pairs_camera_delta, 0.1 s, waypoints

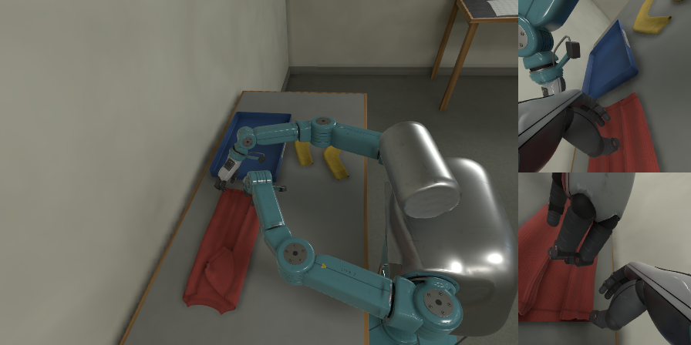R -126 48 1212, -10 54 83, -68 58 -46, 34, tips 15 22 124, 21 71 125, 4 71 125. L -30 98 1135, -8 73 68, 29 67 -69, 34, tips 15 -22 124, 21 -71 125, 4 -71 125. Base. Camera 962, -12 -69 -72

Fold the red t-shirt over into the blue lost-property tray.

R: position x=-4 y=+10 z=+6 rotation rx=+0.8 ry=-8.1 rz=-5.3 grip=+1 thumb thumb_x=+0 thumb_y=+0 thumb_z=+0 index index_x=+0 index_y=+0 index_z=+0 middle middle_x=+0 middle_y=-1 middle_z=+0 | L: position x=+18 y=-19 z=+38 rotation rx=+0.6 ry=+4.8 rz=+8.2 grip=-1 thumb thumb_x=+0 thumb_y=+0 thumb_z=+1 index index_x=+0 index_y=+0 index_z=+0 middle middle_x=+0 middle_y=+0 middle_z=+0
